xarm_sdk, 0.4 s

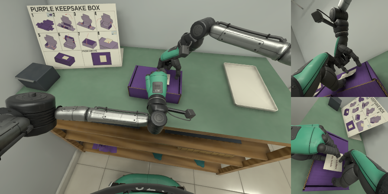R 541 -76 89, -8 -13 -99, 48 87 -15, 37, tips 15 10 124, 15 81 126, 6 44 74, -10 40 66, -21 39 60. L 506 -40 102, 82 -6 -57, -58 -5 -82, 24, tips 15 -17 123, 15 -69 125, 6 -43 70, -10 -40 62, -21 -39 57. Base. Head 3 47. Camera 119 4 470, 61 3 -79, 5 -100 0
right.set_servo_cartesian([540.7, -75.9, 88.9, -171.2, -0.3, 151.2])
right.set_gripper_position(331)
right.move_thumb(15.1, 10.2, 124.5)
right.move_index(15.2, 81.4, 125.6)
right.move_middle(6.1, 43.6, 74.4)
right.move_ring(-10.0, 40.1, 66.2)
right.move_little(-21.5, 39.1, 59.9)
left.set_servo_cartesian([505.6, -40.1, 101.8, -125.1, -4.5, -91.0])
left.set_gripper_position(215)
left.move_thumb(14.9, -16.6, 123.3)
left.move_index(14.9, -68.6, 125.2)
left.move_middle(6.5, -43.1, 70.2)
left.move_ring(-9.8, -40.1, 62.4)
left.move_little(-21.2, -39.5, 57.0)
base.move(0.0, 0.0, 0.0)
head.move(2.9, 47.1)

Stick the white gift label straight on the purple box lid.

right.set_servo_cartesian([540.0, -76.9, 84.2, -170.4, -0.4, 151.2])
right.set_gripper_position(357)
right.move_thumb(15.0, 10.4, 124.1)
right.move_index(14.2, 87.6, 125.6)
right.move_middle(6.1, 43.9, 74.6)
right.move_ring(-10.0, 40.2, 66.0)
right.move_little(-21.0, 38.5, 59.5)
left.set_servo_cartesian([503.6, -41.3, 101.2, -125.6, -4.5, -91.0])
left.set_gripper_position(278)
left.move_thumb(15.9, -10.0, 124.4)
left.move_index(14.9, -68.1, 125.9)
left.move_middle(6.5, -43.5, 74.1)
left.move_ring(-9.8, -40.1, 65.1)
left.move_little(-21.3, -38.7, 59.7)
base.move(-0.1, 0.0, 0.0)
head.move(3.0, 47.1)
